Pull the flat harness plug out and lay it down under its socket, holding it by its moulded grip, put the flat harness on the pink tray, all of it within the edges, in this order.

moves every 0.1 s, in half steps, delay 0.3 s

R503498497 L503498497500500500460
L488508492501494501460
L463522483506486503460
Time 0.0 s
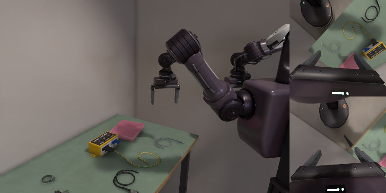C518 R612595516500600500402500482110e690507503 L524596511500600500402500481110e530519435

R501500499 L442534475508478506500
L429542470510472507500
L424546467511470509464
L422548468511470509500e487530465
L422546468509470510500
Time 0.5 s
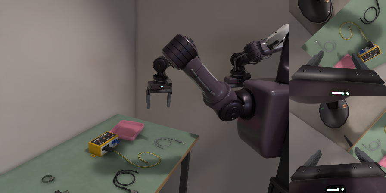C518 R612595516500600500402500482110e690507503 L512604506497600505406499466080e525525428

L422544468509470510500
L422546468511470509500
L421546467511470509500
L419546465511470509500
L421546467511470509500
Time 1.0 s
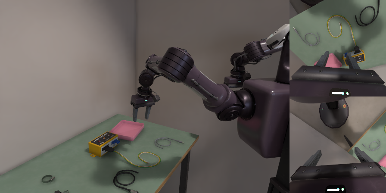C518 R612595516500600500402500482110e690507503 L490617498487598512419497441058e522533420

L423546470511470509500
L429550473511470509500
L444552483510472507500
L463552498507476507500
L483538505505484506500
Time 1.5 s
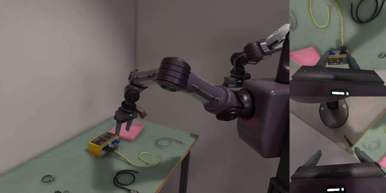C518 R612595516500600500402500482110e690507503 L468631490476596517439499420058e520540416

L497516503
hold
hold
L501496499
hold
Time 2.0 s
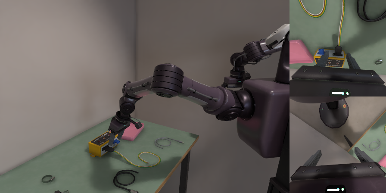C518 R612595516500600500402500482110e690507503 L463640490471594517450500414058e517544418

L501498499
L503496497
hold
hold
hold
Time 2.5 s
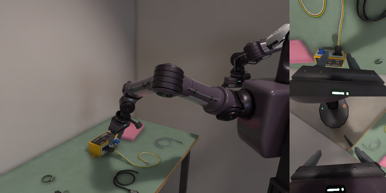C518 R612595516500600500402500482110e690507503 L463639490471594517449500414058e517544418

L500500500500500500494
L494516503
L490534504
L486544505
L486546505
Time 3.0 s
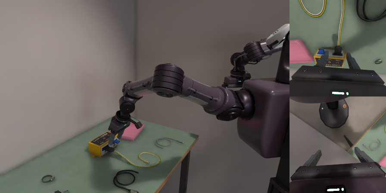C518 R612595516500600500402500482110e690507503 L463640490471594517449500414058e517544418

L486542505
L488536505
L496520501
L500504500501502501500
hold
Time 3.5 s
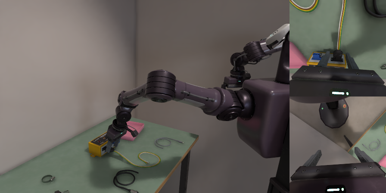C518 R612595516500600500402500482110e690507503 L458653492471594517449500414052e512551423

L503496497500500500460
L503498497500500500460
L501498499500500500460
hold
hold
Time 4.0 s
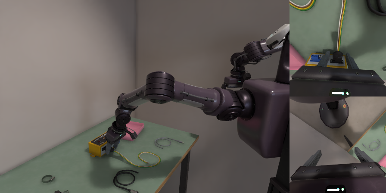C518 R612595516500600500402500482110e690507503 L458654492471594517449500414052e511551424

L503498497500500500462
hold
hold
hold
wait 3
L509498495500492500500
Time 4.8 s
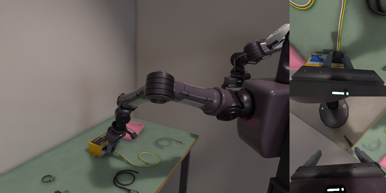C518 R612595516500600500402500482110e690507503 L458654492471594517449500414032e511551424

L513498493500488500500
L516498491500504500500
L518496487499520499500
L519496488497504497500
L519496491497482497500
L519496491499496499500
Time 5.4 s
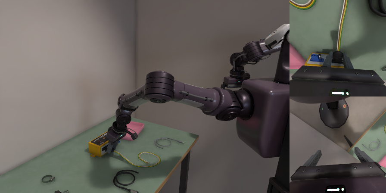C518 R611595516500600500402500482110e690507503 L458654492470593519447500415032e512549422

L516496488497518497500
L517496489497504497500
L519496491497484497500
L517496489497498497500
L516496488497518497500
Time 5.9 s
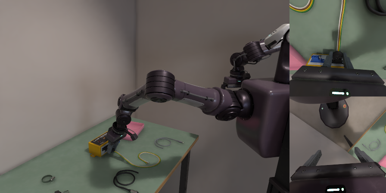C518 R612595516500600500402500482110e691506503 L458654492470593519446500416032e513549422

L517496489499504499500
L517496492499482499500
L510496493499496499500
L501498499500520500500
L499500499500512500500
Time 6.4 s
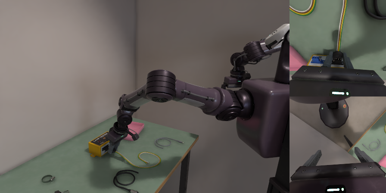C518 R612595516500600500402500482110e691506503 L461654490470594516452500412032e513549422

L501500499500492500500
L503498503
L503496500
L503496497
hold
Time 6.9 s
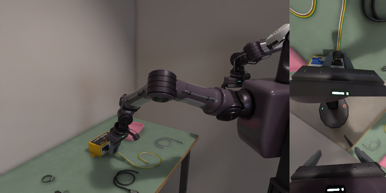C518 R612595516500600500402500482110e690507503 L461654490471594517449500414032e513549422

hold
hold
hold
L503498497
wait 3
L510502493
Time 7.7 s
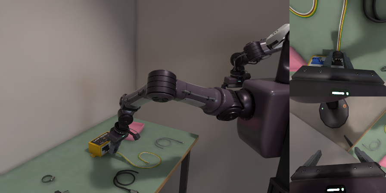C518 R612595516500600500402500482110e690507503 L461654490470594517449500414032e513549422

L517510489
L512520492
L504528499
L500530500
L499522501
L501512499
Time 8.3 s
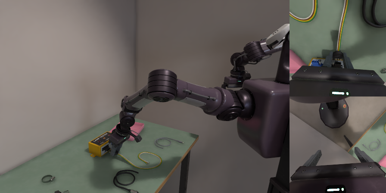C518 R612595516500600500402500482110e690507503 L463657489470594517449500414032e512550422

hold
hold
hold
L501498499500500500522
hold
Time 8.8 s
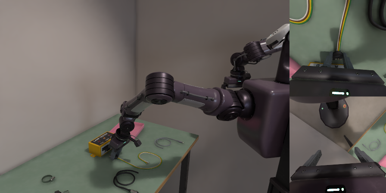C518 R612595516500600500402500482110e690506503 L462662489470594518449500414032e511551423

hold
hold
hold
hold
hold
hold
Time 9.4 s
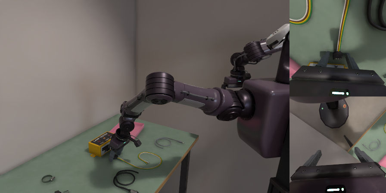C518 R612595516500600500402500482110e690507503 L462662489470594517449500414053e511551423

L503496500
L507482496
L512466492
L513458491
L513462491
L509476495
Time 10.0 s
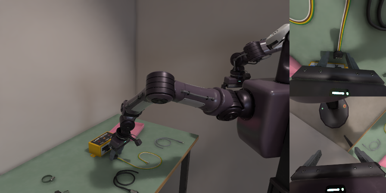C518 R612595516500600500402500482110e690507503 L463658489470594517449500414054e513549422

hold
hold
hold
L496514501
L490532504
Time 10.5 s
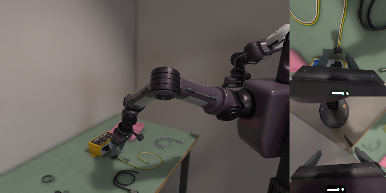C518 R612595516500600500402500482110e690507503 L465653488470594517449500414054e515546420

L486538505500502500500
L488532505
L494516503
hold
L501498499500500500460
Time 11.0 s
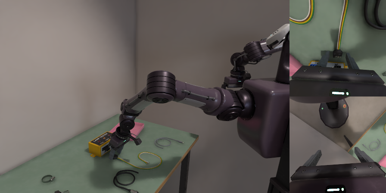C518 R612595516500600500402500482110e690507503 L462661489471594518448500415054e512551423

L503498497500500500460
L501498499500500500460
hold
L501498499501500501460
hold
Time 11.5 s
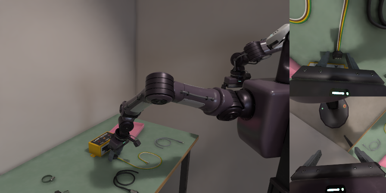C518 R612595516500600500402500482110e690507503 L462662489471594517448500415041e511552423

L503496497500500500500
hold
hold
hold
hold
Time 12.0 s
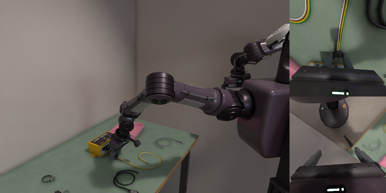C518 R612595516500600500402500482110e690507503 L462661489471594518448500415032e511551423

hold
L506486500501500499500
L507474502504500499500
L508460500507500496500
L511450500510500493500
L511442500510500493500e521472484
L513442502510500493500
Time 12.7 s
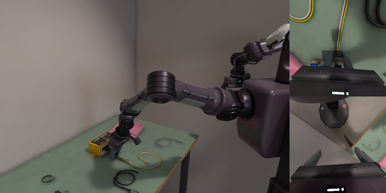C518 R612595516500600500402500482110e690507503 L463658489472594520448502415032e512550422

L513436505512500495500
L515428505513500493500
L517414504515500489500
L520402504519500488500
L521394505519500488500
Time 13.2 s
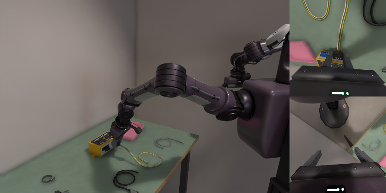C518 R612595516500600500402500482110e690507503 L466640491478593530449515416032e521541414

L522390507519500488500
L522390507519500488500e528500469
L520390507520502487500e513526467
L520388507520502487500e501536472
L521390505520500487500e495536480
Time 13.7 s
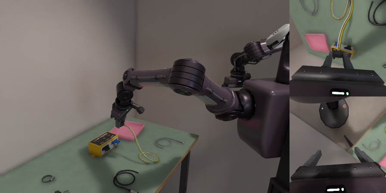C518 R612595516500600500402500482110e690507503 L471612492488588546452535420032e531538404

L521390505519500488500e495522491
L522388507519500488500e489518500
L522386507520500487500e488510505
L521388508520500487500e494496508
L517396509519500491500e498486510
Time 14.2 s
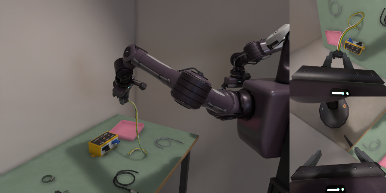C518 R612595516500600500402500482110e690507503 L476581494497578562457555429032e531546398

L514406515517500495500
L508420523515496502500
L502430528514494506500
L497438532512494510500
L496446534511494512500
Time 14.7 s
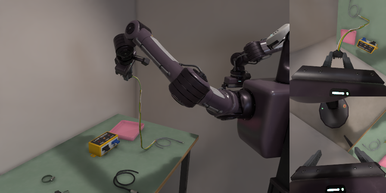C518 R612595516500600500402500482110e690506503 L480555498501567574461569439032e530543400

L493452536511492515500
L490458539508492517500
L485468546506490521500
L479480551506488527500
L475490556504486531500e492492518
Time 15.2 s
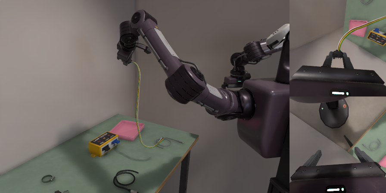C518 R612595516500600500402500482110e690507503 L477541508488559580457569442032e528542404

L472496558503486533500e492488521
L471500560501486534500e489486526
L471502560501484534500e487484531
L474502554501486531500e490484531
L480500546502488528500
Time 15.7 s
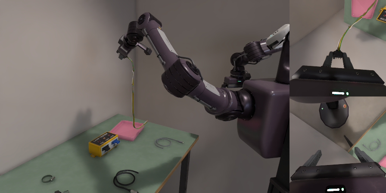C518 R612595516500600500402500482110e690507503 L470539523466552578447558438032e526539409

L483498537500490524500
L486498529499492520500
L487500528501492518500
L487500528502492517500
L490498525502494514500
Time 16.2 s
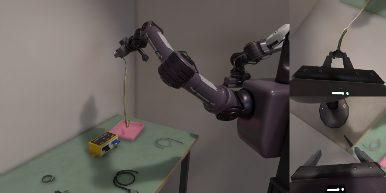C518 R612595516500600500402500482110e690507503 L463539536445540573441544432032e523535417

L492498518500494511500
L498496510500496508500
L500496503
hold
L503498497
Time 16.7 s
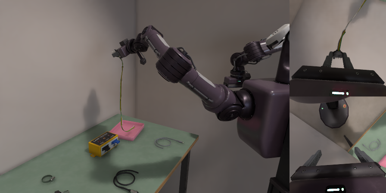C518 R612595516500600500402500482110e690507503 L459540544435532569440536428032e522532423

hold
hold
hold
hold
hold
